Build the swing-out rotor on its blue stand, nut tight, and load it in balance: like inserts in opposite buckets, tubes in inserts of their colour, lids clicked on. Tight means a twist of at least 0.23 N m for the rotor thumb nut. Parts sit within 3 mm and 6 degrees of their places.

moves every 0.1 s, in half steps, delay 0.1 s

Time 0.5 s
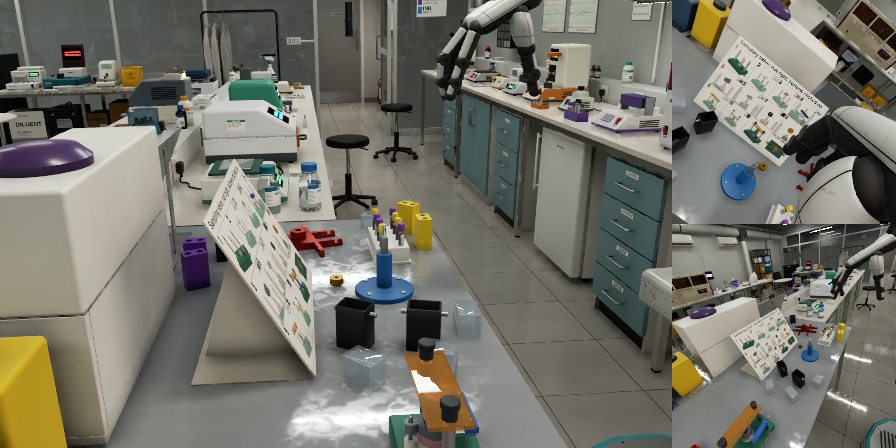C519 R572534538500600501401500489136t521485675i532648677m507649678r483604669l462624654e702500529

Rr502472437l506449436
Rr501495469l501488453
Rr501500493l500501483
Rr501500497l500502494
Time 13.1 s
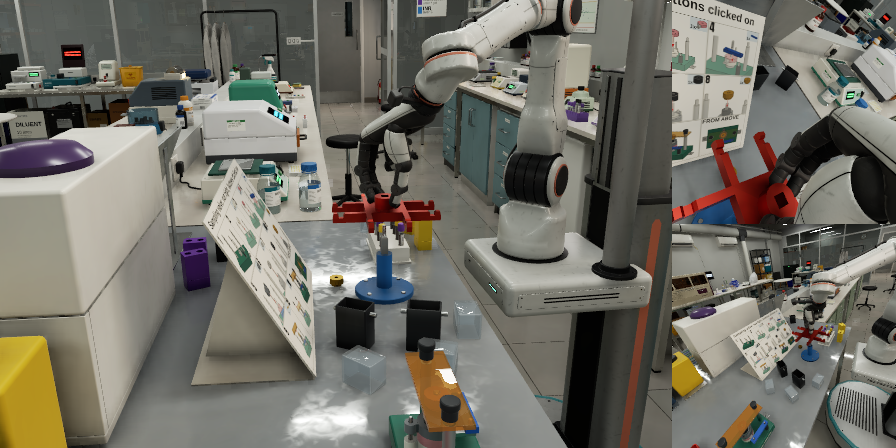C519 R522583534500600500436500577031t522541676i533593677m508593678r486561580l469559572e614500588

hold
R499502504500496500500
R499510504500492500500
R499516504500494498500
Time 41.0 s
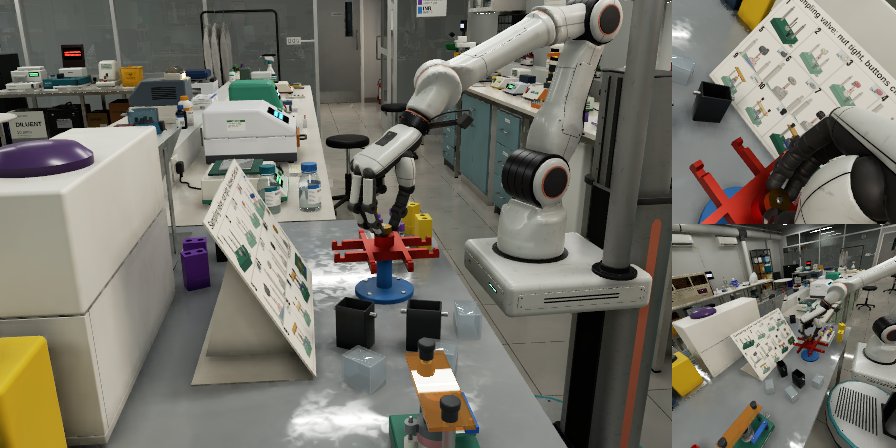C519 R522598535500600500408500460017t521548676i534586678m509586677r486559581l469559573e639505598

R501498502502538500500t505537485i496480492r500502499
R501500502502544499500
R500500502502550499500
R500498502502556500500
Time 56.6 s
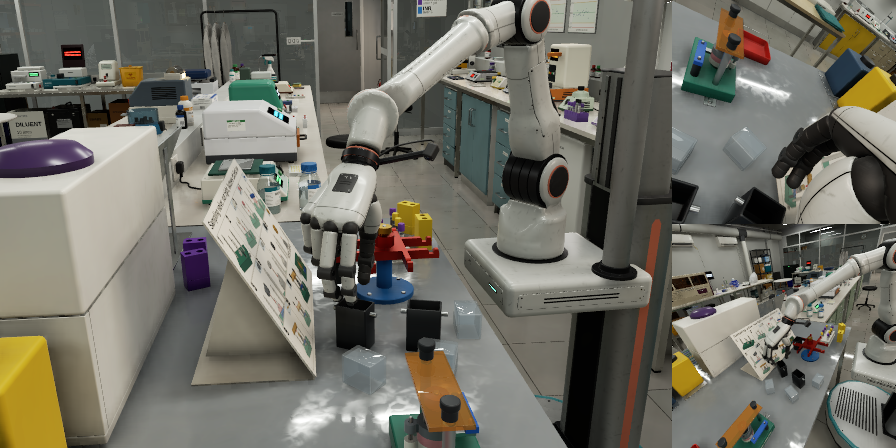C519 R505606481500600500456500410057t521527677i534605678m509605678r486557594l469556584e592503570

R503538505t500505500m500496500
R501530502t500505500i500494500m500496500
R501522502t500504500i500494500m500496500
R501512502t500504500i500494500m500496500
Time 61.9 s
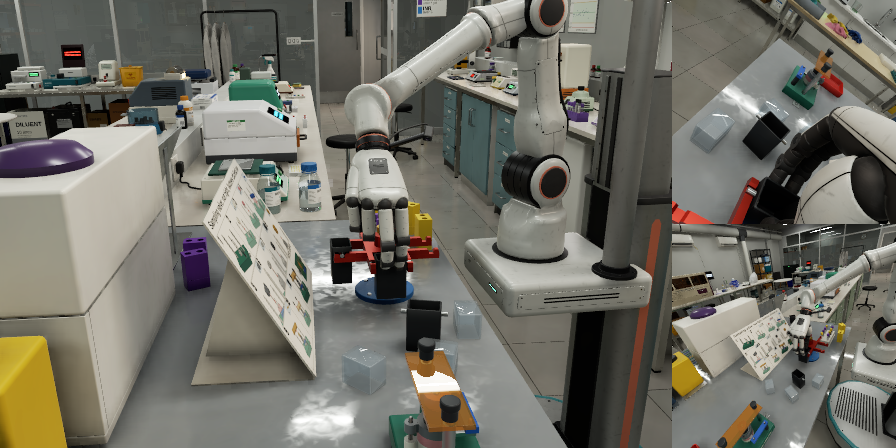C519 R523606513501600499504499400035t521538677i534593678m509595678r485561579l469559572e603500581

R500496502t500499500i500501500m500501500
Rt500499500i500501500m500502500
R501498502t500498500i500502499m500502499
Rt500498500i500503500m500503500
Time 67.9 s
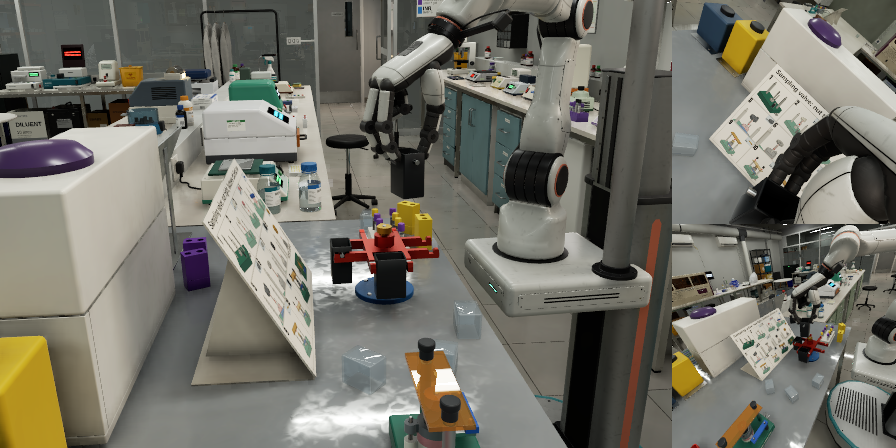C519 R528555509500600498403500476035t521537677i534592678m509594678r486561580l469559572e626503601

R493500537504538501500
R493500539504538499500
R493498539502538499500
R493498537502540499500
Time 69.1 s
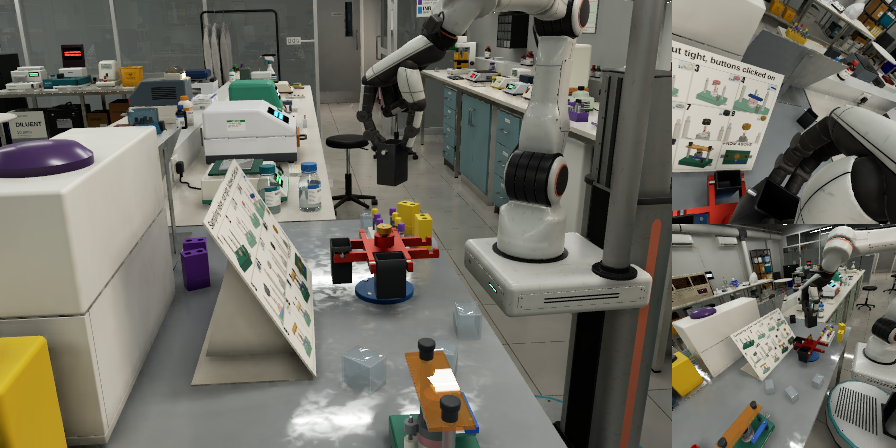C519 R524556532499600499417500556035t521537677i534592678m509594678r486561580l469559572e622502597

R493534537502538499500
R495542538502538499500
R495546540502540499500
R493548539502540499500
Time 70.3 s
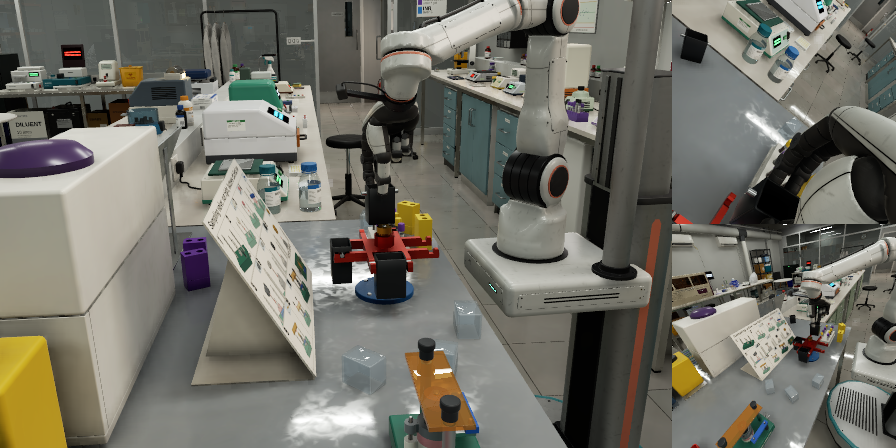C519 R520584555500600499488501599035t521537677i534592678m509594678r486561580l469559572e611500584

R500506508t503519495i497488497
R500500502500502500500
hold
hold
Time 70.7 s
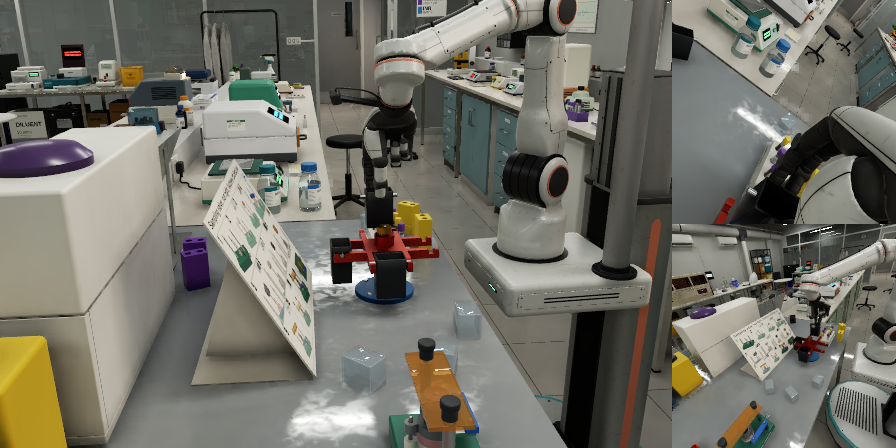C519 R520586557500600500494500600035t522537677i533593678m509594678r486561580l469559572e609500583

R502506500501500502500
R502512500
R500514500501500502500
R500512502
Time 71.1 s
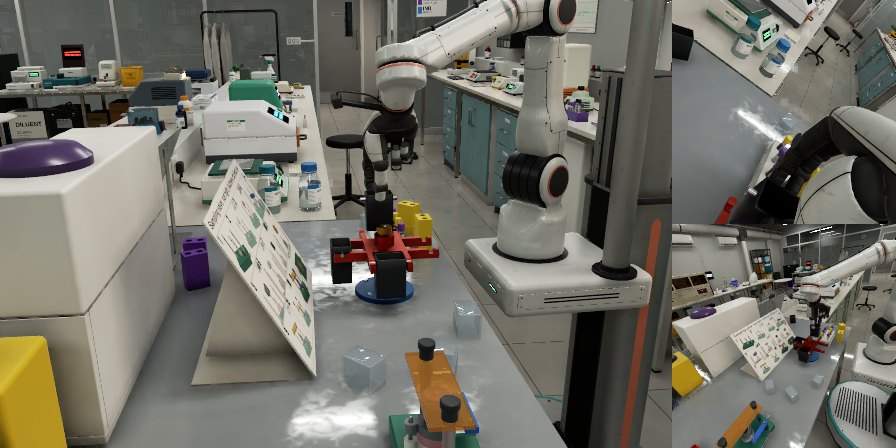C519 R520588557499600501494499600035t522537677i533593678m509594678r486561580l469559572e609500583

R501512502
R501510502
R500506502
hold
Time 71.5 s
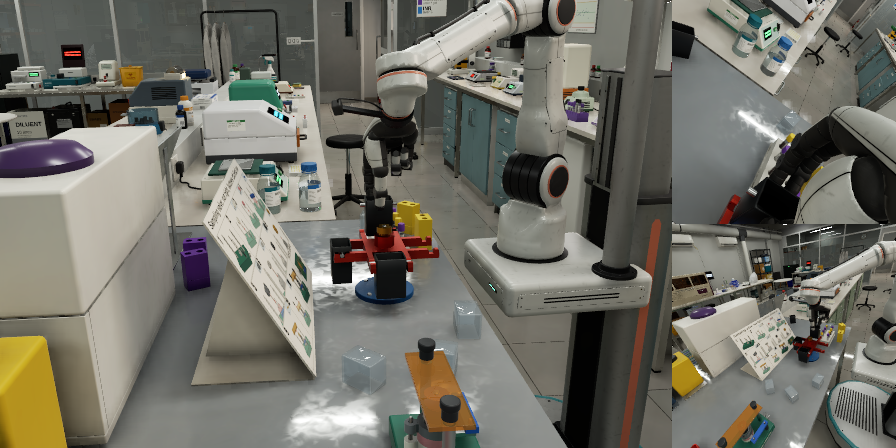C519 R520590557498600501494499600035t522537677i533593678m509594678r486561580l469559572e609500582

hold
hold
R501518502
R501542502
R501556502
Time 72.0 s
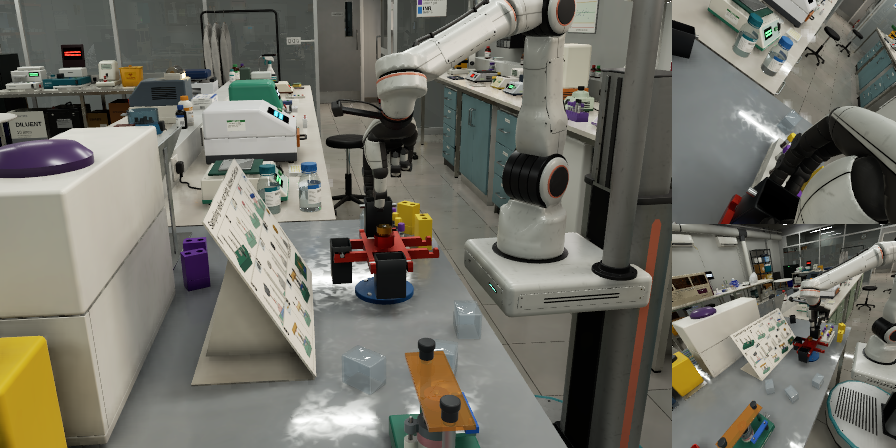C519 R520592557498600501494499600035t522537677i533593678m509594678r486561580l469559572e608500582

R500556502500500500500
R502546500
R502530500
R501512502
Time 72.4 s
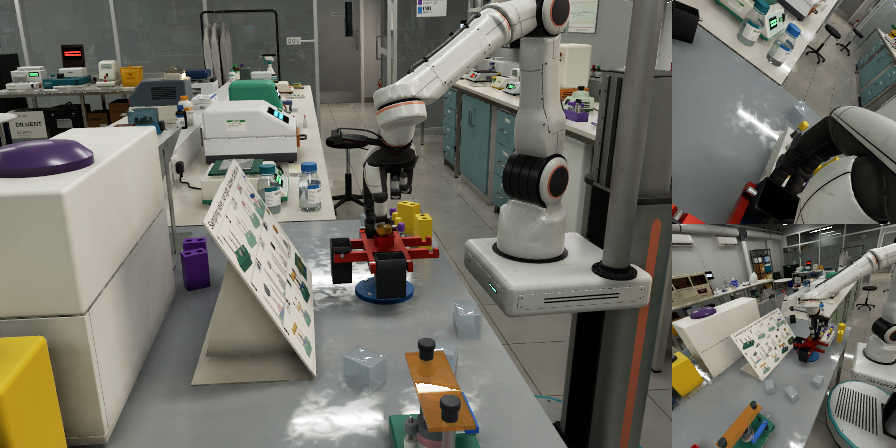C519 R520604557499600501494499600035t522537677i533593678m509594678r486561580l469559572e604500579

hold
Rt501518495m500494498
hold
Rt501514497i499491498m500495499
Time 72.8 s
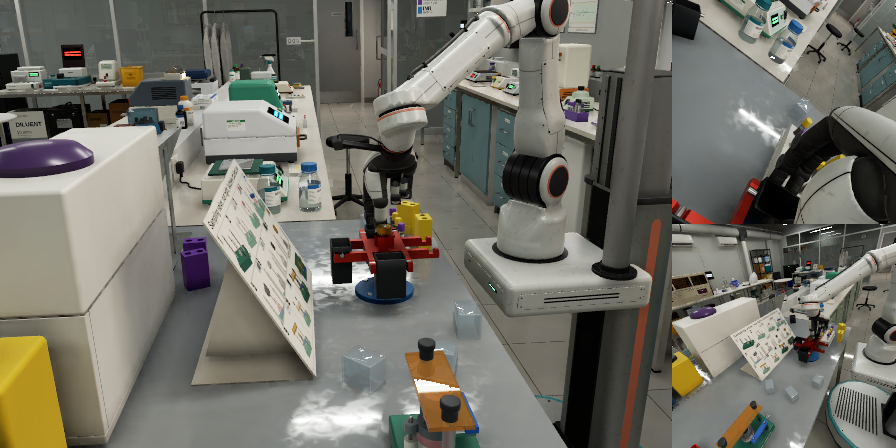C519 R520606557499600501494499600035t521537677i533593678m509594678r486561580l469559572e604500579

Rt501505499i500497499m500498499
Rt501500500i500501500m500501500
R502496500t501499500i500502500
Rt500499500i500502500m500502500
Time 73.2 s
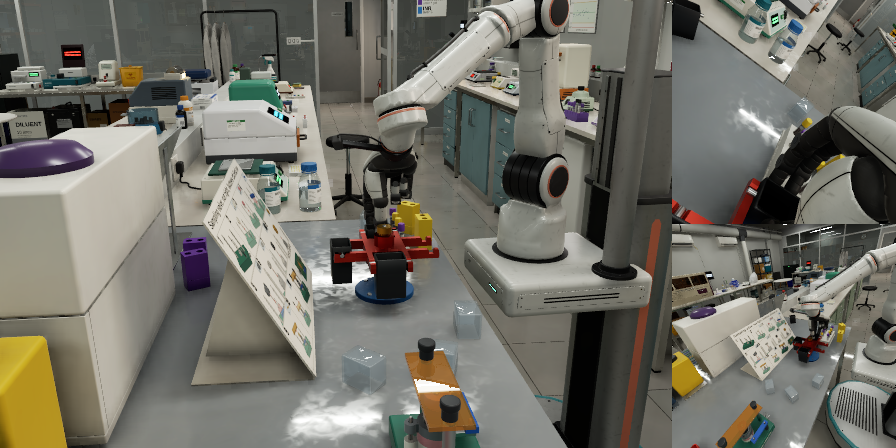C519 R520606557499600501494499600037t521536677i533594679m509595678r486561580l469559572e604500579

Rt500498500i500502500m500502500
Rt500495500i500506500m500505500r500499502l500499502
R500500502r500500505
Rt500498500r500499506l501498507
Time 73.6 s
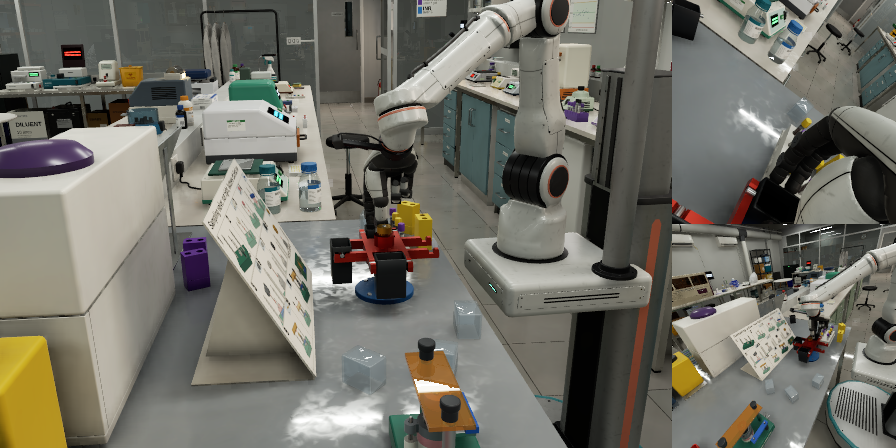C519 R520606557499600501494499600043t521533677i533598679m509598678r486561580l469559573e604500579

R500494502m500502500r500495506l501499505
R501474502t500496500i500505500m500505500r500496506l501497505
R499448504r500499507l501498504
R489424510500498500500i500503499l501499504
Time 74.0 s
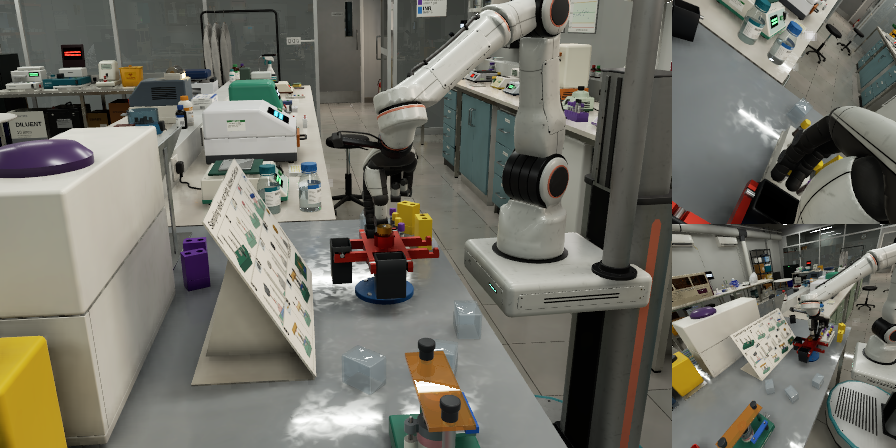C519 R520604557499600501494499600051t521530677i533603679m509603678r486556588l469556579e605500579

R472416522500494500500t500499500r500500502
R447444543500488498500r500500501l500500502
R424482560500484498500l500500502
R412506567500482500500
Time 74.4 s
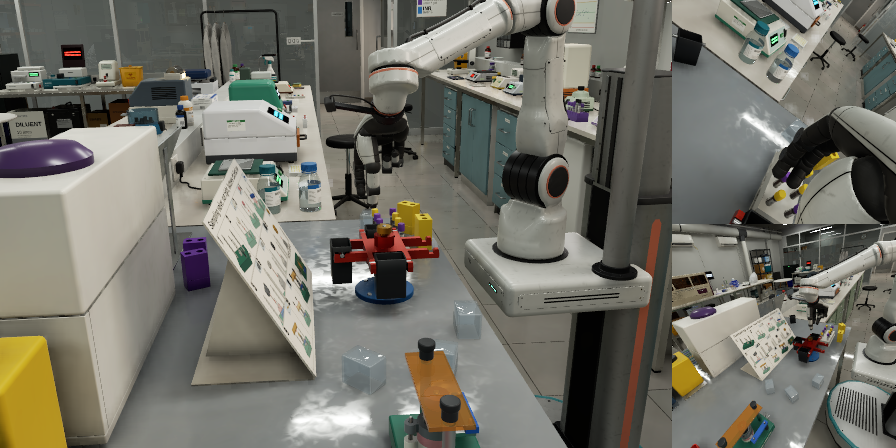C519 R514589561499600501489499599057t521527677i533605678m509605678r486557593l470555583e608500582

R411514569500480502500
R411518569501480502500
R413518570501480502500
R414518568501482504500
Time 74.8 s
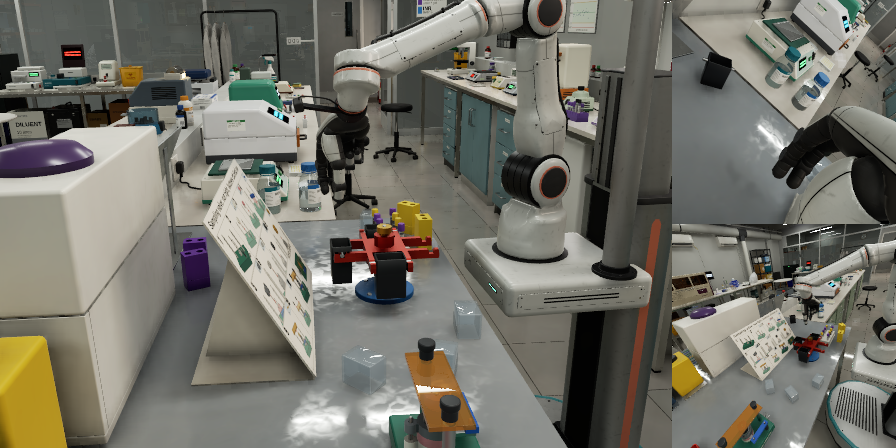C519 R494591576501600500475500597057t521527677i533605678m509605678r486557594l470555585e601501580

R413518570501482504500
R411518569501480504500
R413518570501480504500
R411518569501480504500
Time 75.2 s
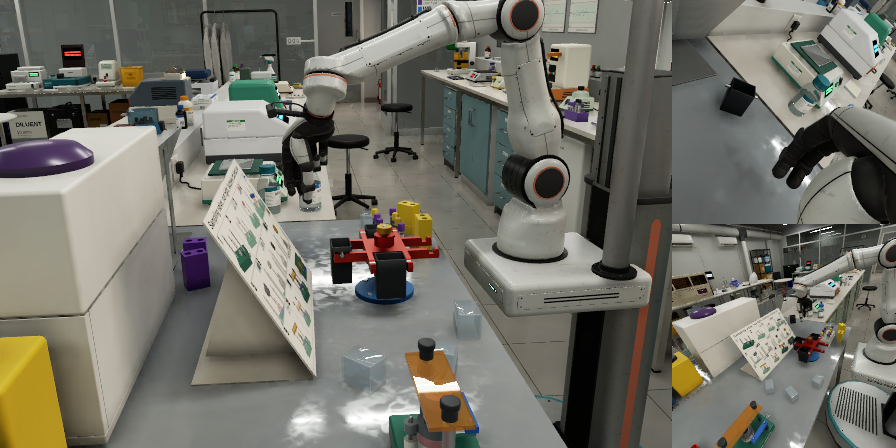C519 R476595590501600499461501592057t521527677i533606678m509605678r486557594l470555585e590502580

R411518569501480504500
R414518568501482504500
R413518570501482504500
R411518569501480504500
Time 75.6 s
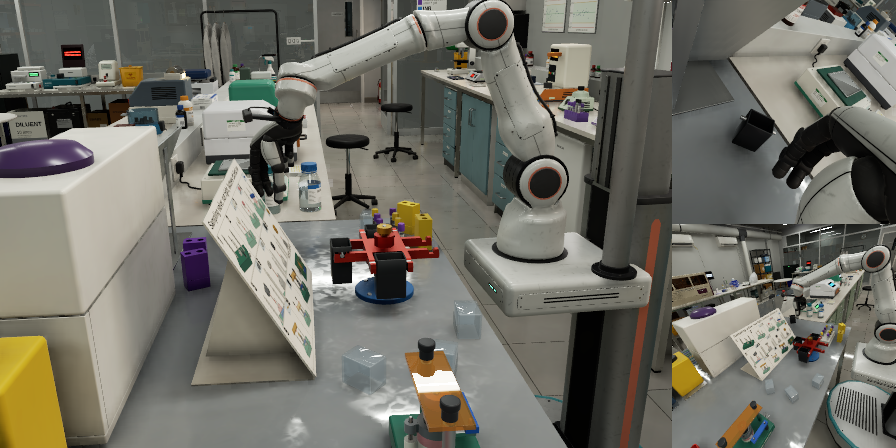C519 R454600607502600499447502585057t521527677i533606678m509605678r486557594l470555585e573509584

R411518569501480506500
R416518566501482506500
R421516563501482504500
R434512552501486504500
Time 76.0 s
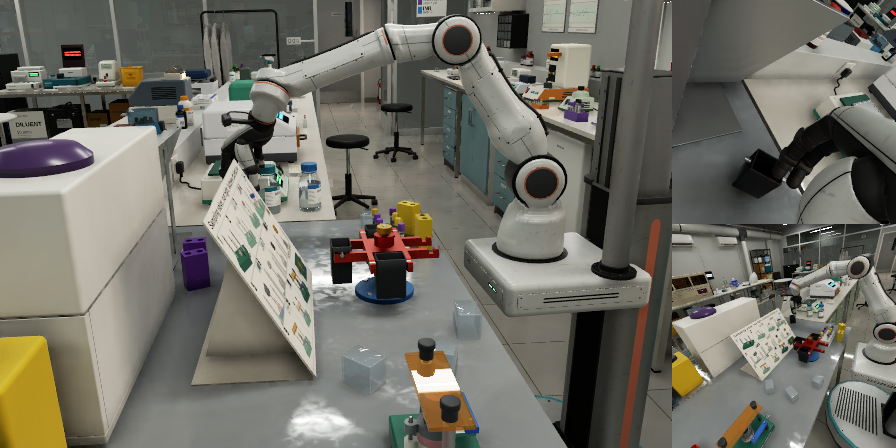C519 R438603619502600499437502577057t521527677i533606678m509605678r486557594l470555585e562515588

R456508537501490504500
R479504520
hold
R500498500
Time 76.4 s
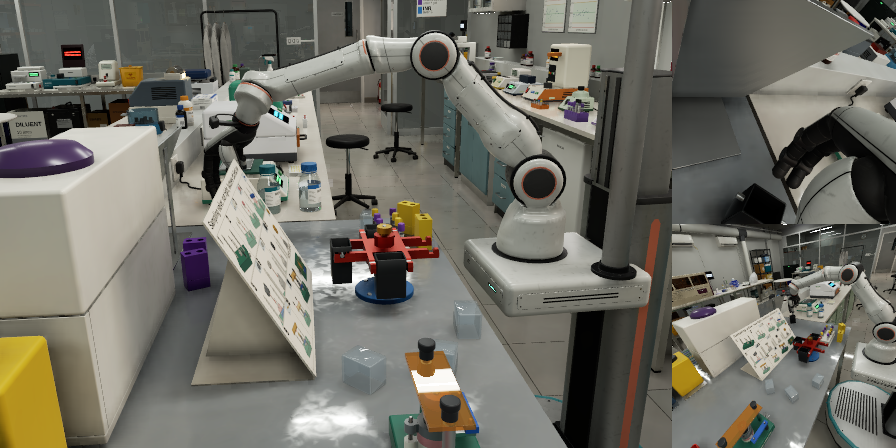C519 R427606627502600499430502572057t521527677i533606678m509605678r486557594l470555585e554521592

hold
R500502500t500503500i500498500m500497500
R500516500500498502500t500505500i500496500m500494500
R500530500500496502500t500505500
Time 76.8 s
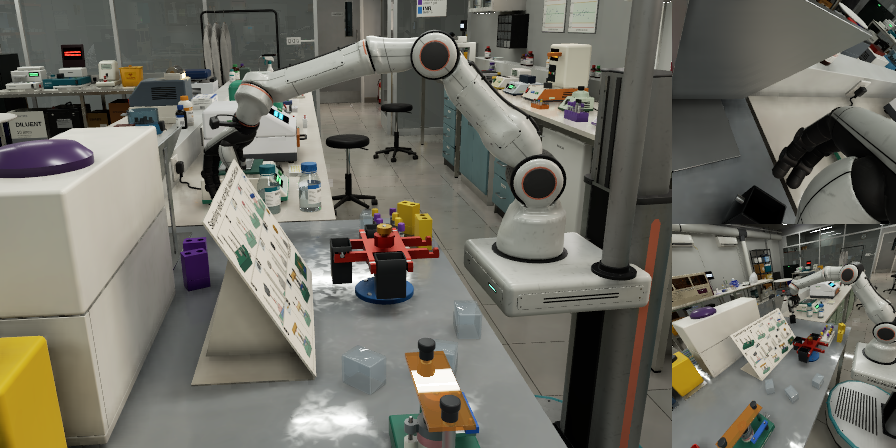C519 R427606628500600500431500572056t521528677i533605678m509605678r486557594l470555585e554521592

R500534500t500505500i500496500m500494500
R500530498t500504500i500496500m500494500
R502520499t500504500i500496500m500494500
R502512500t500504500i500496501m500494500
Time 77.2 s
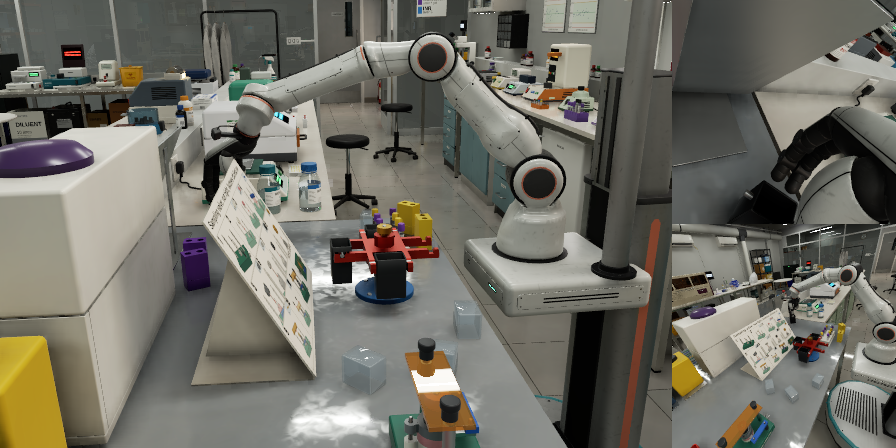C519 R426613627500600500429500571043t521534677i533600678m509597678r486557594l470555585e553522593

Rt500505500i500496501m500499500
Rt500500499i500495500
Rt500500499i500493499
Rt500505499i500497499m500497499
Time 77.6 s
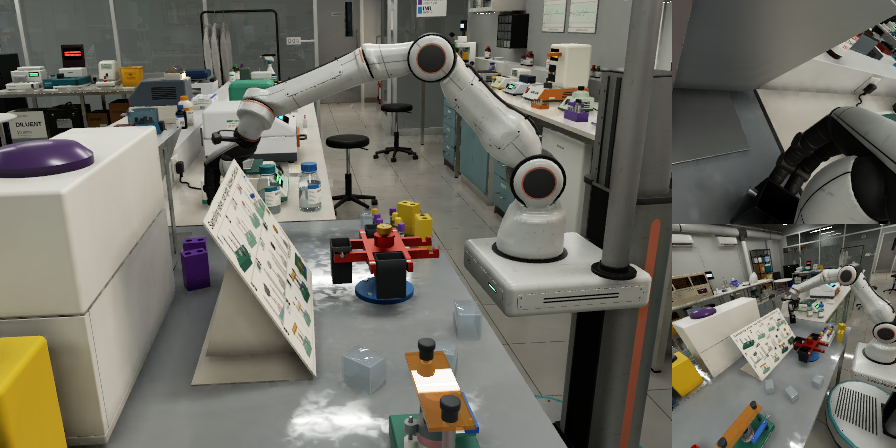C519 R426614627500600500429500571038t522536677i533595679m509595679r486557594l470555585e552523593

Rt501513498i500496499m500494498r500500497l500501497
Rt502520496i499494498m500492497r500500496l501501496
R504498499t502520496i499491498m500491497r500500496
R504496499r500500496l501501496
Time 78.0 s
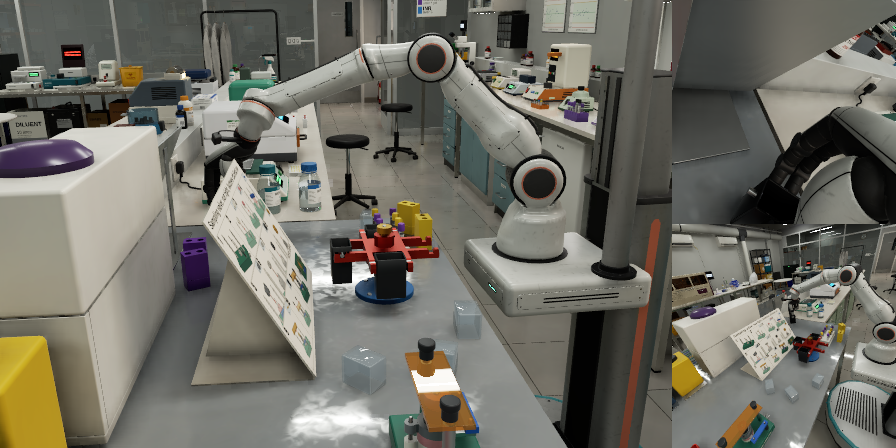C519 R426615627500600500429500571035t522537677i534594678m509594678r486557590l470556582e553522593

Rm499490497r500500496
Rr500500496l501501497
Rm499490496r500501496l500501497
hold
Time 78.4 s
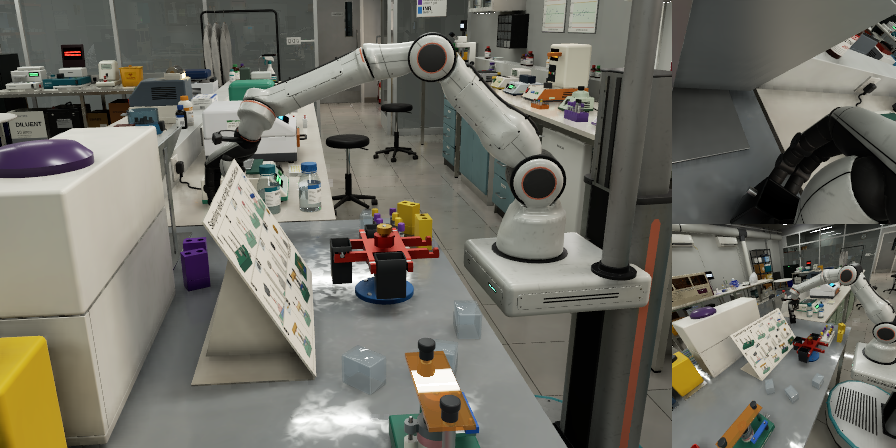C519 R427614627500600500429500571035t522538677i534594678m509593678r486557586l470557578e553522593

Rr499501496l500501497
R502496499
R507484498r499501497l500501497
R515464496500504500500
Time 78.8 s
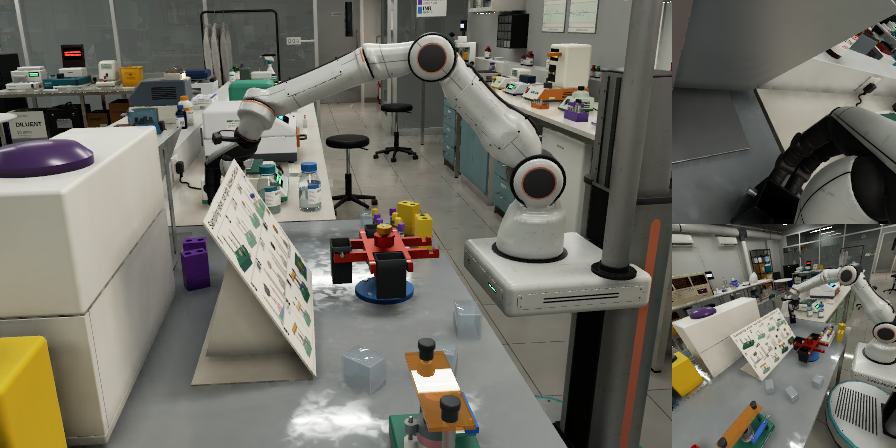C519 R427614627500600499429500571035t522537677i534593678m509593678r486558582l470558574e553522593

R533444491500514500500r500502498
R555430485500524500500
R573428479500530498500
R582428475500534498500
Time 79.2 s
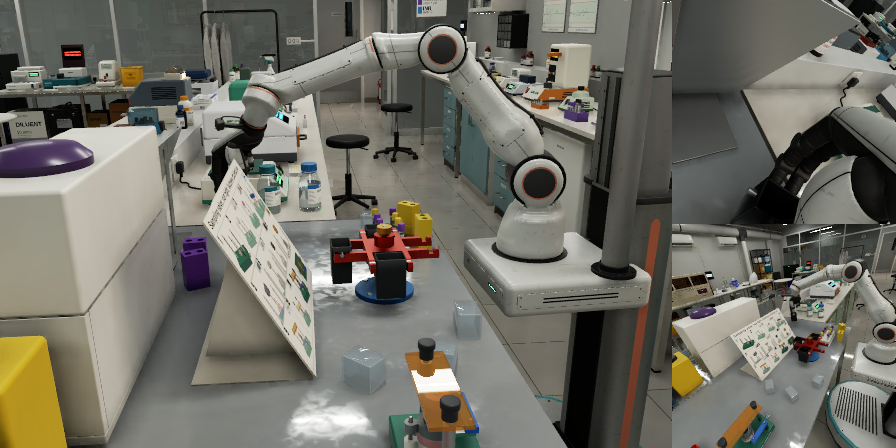C519 R435602625499600499439500579035t522537677i534593678m509593678r486560580l469559572e563514589

R582432475500536498500
R584434475501536496500
R586432476499536494500
R584432475499536494500
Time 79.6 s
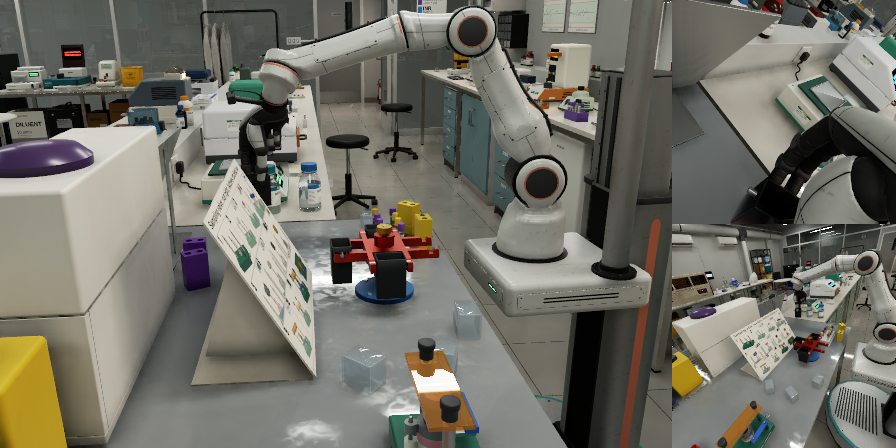C519 R451590620497600500459499591035t522537677i534593678m509593678r486560579l469559572e573509586

R583438473499536496500
R583446471499536496500
R582456466499536496500
R578470459499538494500
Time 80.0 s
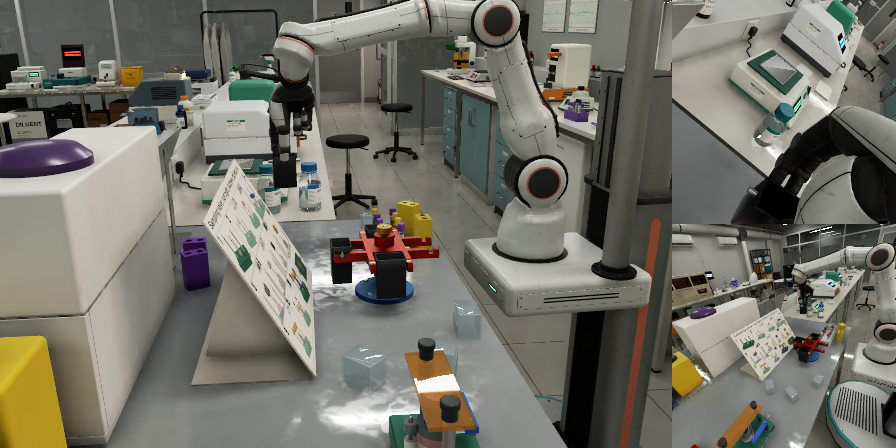C519 R468577614497600500485500599035t522537677i534593678m509593678r486560579l469559572e583504583

R573484454499538494500
R568494450499538496500
R568498449499536496500
R570500449499536496500
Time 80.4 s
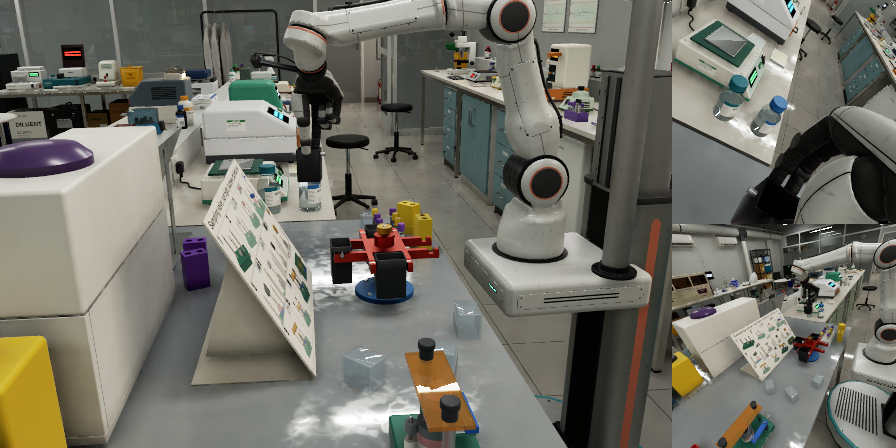C519 R486572603497600501516500599035t522537677i534593678m509593678r486560579l469559572e590502581

R568500449497538495500
R568500449497538495500
R568500449497538495500
R568500450499538496500
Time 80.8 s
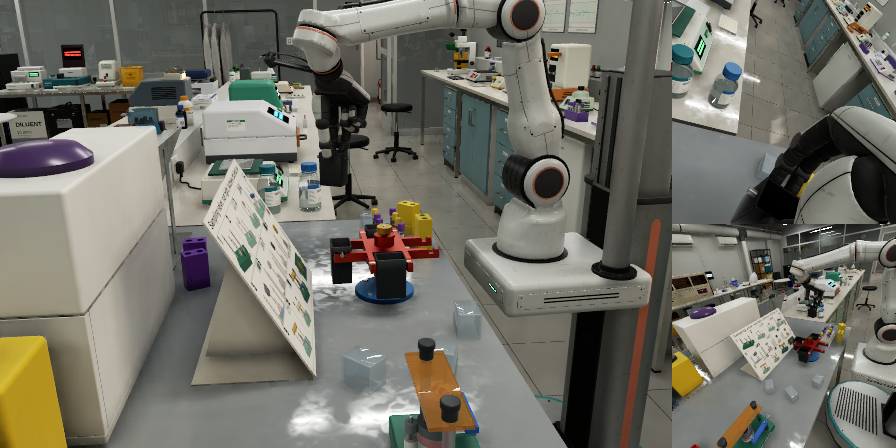C519 R498573593498600501540500592035t522537677i534593678m509593678r486560579l469559572e593502580

R568500449499538496500
R566502448497536495500
R565504444497538495500
R560508440497538495500
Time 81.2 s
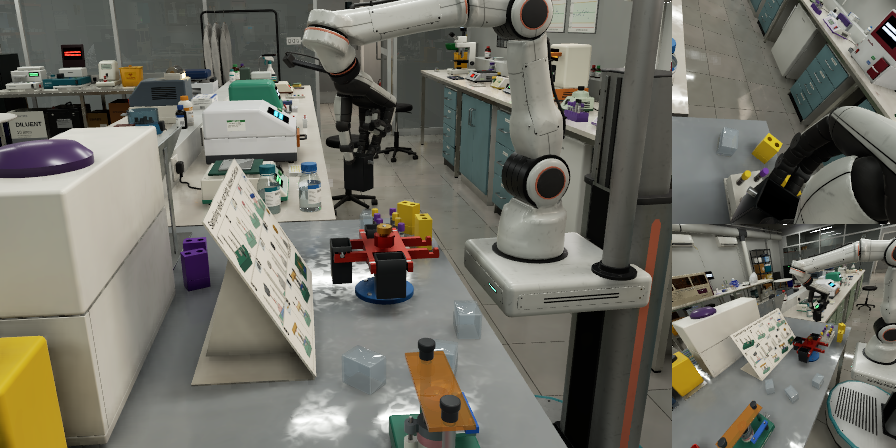C519 R514573581498600501566501575035t522537677i534593678m509593678r486560579l469559572e597501580

R555514433497538497500
R550520428497538497500
R549522423499538496500
R549522423499538496500
